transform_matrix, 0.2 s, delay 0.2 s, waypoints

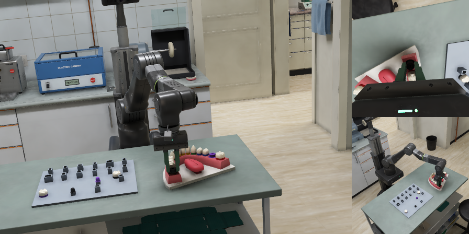R 754 129 940, -1 -1 -100, -3 -100 1, 21. Base. Camera 2191 44 1567, -95 7 -30, 10 99 -8
matrix: 0.999 -0.034 -0.005 0.754 -0.034 -0.999 -0.006 0.129 -0.005 0.006 -1.000 0.940; gripper: 0.021
base: 0.000 0.000 0.000

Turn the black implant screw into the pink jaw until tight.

matrix: 0.914 -0.406 0.001 0.754 -0.405 -0.914 -0.004 0.129 0.002 0.003 -1.000 0.941; gripper: 0.026
